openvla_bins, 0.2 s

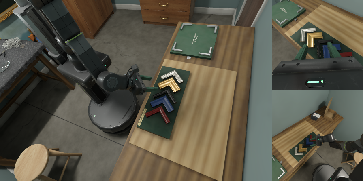R 77 -33 716, 83 2 55, 35 75 -56, 62. Base. Camera 1599, -19 -52 -83

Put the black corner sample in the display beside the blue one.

119 126 120 128 128 128 173 128 128 128
